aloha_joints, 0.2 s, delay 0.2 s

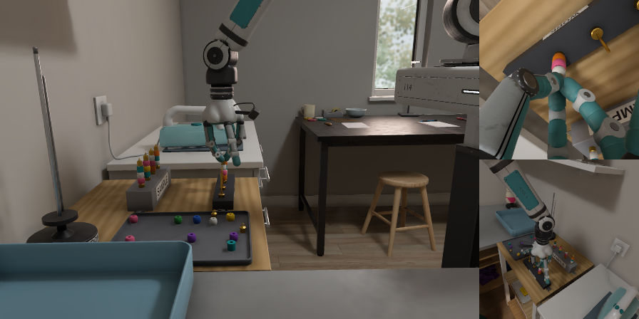R joints 27 43 101 0 36 -19, 544 -246 94, 1 0 -100, 99 -15 1, 0, tips 0 -6 145, 111 -36 131, 6 5 147, -7 6 146, -110 -36 132. Torso joints 748. Base. Camera 632 669 313, -14 -96 -24, -99 15 -2
[0.472, 0.746, 1.758, 0.001, 0.630, -0.326, 0.00, 0.000, -0.006, 0.145, 0.111, -0.036, 0.131, 0.006, 0.005, 0.147, -0.007, 0.006, 0.146, -0.110, -0.036, 0.132, 0.748, 0.000, 0.000, 0.000]

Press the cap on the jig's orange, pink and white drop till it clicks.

[0.472, 0.771, 1.756, 0.001, 0.612, -0.326, 0.00, 0.000, -0.001, 0.143, 0.110, -0.035, 0.132, 0.000, 0.000, 0.144, -0.002, 0.003, 0.144, -0.109, -0.035, 0.133, 0.747, 0.000, 0.000, 0.000]
